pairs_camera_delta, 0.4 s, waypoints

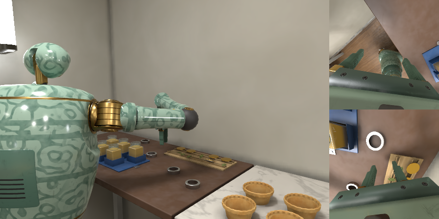R -5 165 1312, 1 99 15, 34 -14 93, 45. L -640 103 1326, 2 99 14, 100 -2 -7, 110. Base. Camera 435, -2 -99 -14

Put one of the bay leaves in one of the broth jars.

R: position x=+93 y=+36 z=-17 rotation rx=+0.0 ry=+21.4 rz=+2.9 | L: position x=+0 y=+0 z=+0 | base forward=+0 left=+0 turn_left=+0.0
